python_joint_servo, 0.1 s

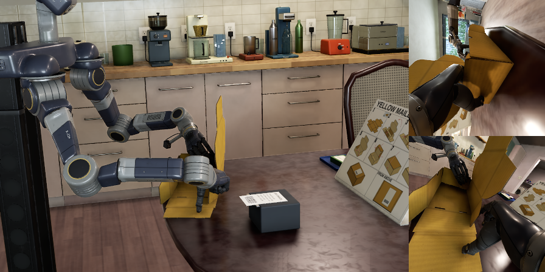R joints 45 53 -60 55 103 -81 -69, 543 -188 785, -10 42 -90, 40 85 35, 64, tips 19 -10 123, 16 95 126, 6 44 74, -10 40 66, -21 39 60. L joints 64 38 -82 95 83 -51 -98, 516 100 794, 65 -24 -72, 12 97 -21, 35, tips 14 -24 123, 20 -73 125, 4 -75 125, -12 -75 122, -28 -77 109. Torso joints 485. Base. Camera 702 -1775 1368, -10 97 -24, 99 9 -4
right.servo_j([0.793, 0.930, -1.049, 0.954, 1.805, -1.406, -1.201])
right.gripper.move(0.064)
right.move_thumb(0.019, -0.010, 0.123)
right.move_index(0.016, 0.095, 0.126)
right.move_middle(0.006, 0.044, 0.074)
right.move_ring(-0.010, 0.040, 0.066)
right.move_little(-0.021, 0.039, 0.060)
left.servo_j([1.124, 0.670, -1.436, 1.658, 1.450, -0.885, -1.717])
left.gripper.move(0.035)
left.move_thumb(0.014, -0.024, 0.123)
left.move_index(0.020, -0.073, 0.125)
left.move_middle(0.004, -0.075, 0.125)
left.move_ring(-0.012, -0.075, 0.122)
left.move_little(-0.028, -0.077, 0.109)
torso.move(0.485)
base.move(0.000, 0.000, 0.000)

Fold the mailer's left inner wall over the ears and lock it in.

right.servo_j([0.780, 0.902, -1.035, 0.907, 1.831, -1.409, -1.277])
right.gripper.move(0.050)
right.move_thumb(0.007, -0.006, 0.122)
right.move_index(0.016, 0.096, 0.126)
left.servo_j([1.118, 0.665, -1.477, 1.704, 1.261, -0.826, -1.543])
left.gripper.move(0.016)
left.move_thumb(0.017, -0.038, 0.120)
left.move_index(0.020, -0.066, 0.124)
left.move_middle(0.004, -0.071, 0.124)
left.move_ring(-0.012, -0.070, 0.122)
left.move_little(-0.028, -0.072, 0.109)
torso.move(0.484)
